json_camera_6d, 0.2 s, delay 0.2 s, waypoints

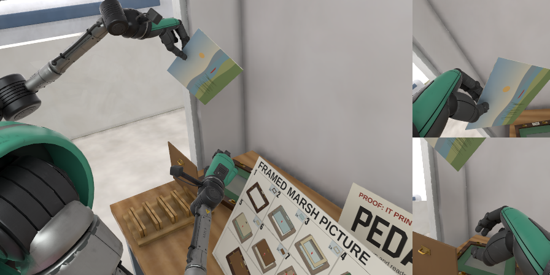R 20 82 1022, -15 9 98, 60 -78 16, 28, tips 15 25 125, 24 68 125, 6 69 126, -10 40 66, -21 39 59. L -58 -228 932, 46 63 63, -47 77 -43, 0, tips 16 -39 124, 24 -52 126, 6 -50 125, -10 -43 56, -22 -42 51. Base. Camera 714, -8 -88 -46
{"right": {"position": [0.020, 0.082, 1.022], "rotation": [-0.786, -0.615, -0.065, 0.599, -0.784, 0.164], "gripper": 0.028, "thumb": [0.015, 0.025, 0.125], "index": [0.024, 0.068, 0.125], "middle": [0.006, 0.069, 0.126], "ring": [-0.010, 0.040, 0.066], "little": [-0.021, 0.039, 0.059]}, "left": {"position": [-0.058, -0.228, 0.932], "rotation": [0.753, 0.103, -0.650, -0.472, 0.772, -0.425], "gripper": 0.000, "thumb": [0.016, -0.039, 0.124], "index": [0.024, -0.052, 0.126], "middle": [0.006, -0.050, 0.125], "ring": [-0.010, -0.043, 0.056], "little": [-0.022, -0.042, 0.051]}, "base": [0.000, 0.000, 0.000]}

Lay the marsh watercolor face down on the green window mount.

{"right": {"position": [-0.004, 0.053, 0.930], "rotation": [-0.381, -0.734, -0.562, 0.816, -0.552, 0.168], "gripper": 0.028, "thumb": [0.015, 0.025, 0.125], "index": [0.024, 0.068, 0.125], "middle": [0.006, 0.069, 0.125], "ring": [-0.010, 0.040, 0.066], "little": [-0.021, 0.039, 0.059]}, "left": {"position": [-0.077, -0.184, 0.905], "rotation": [0.868, -0.190, -0.460, -0.241, 0.647, -0.723], "gripper": 0.000, "thumb": [0.016, -0.054, 0.118], "index": [0.022, -0.045, 0.123], "middle": [0.005, -0.043, 0.121], "ring": [-0.011, -0.042, 0.056], "little": [-0.021, -0.041, 0.052]}, "base": [0.000, 0.000, 0.000]}
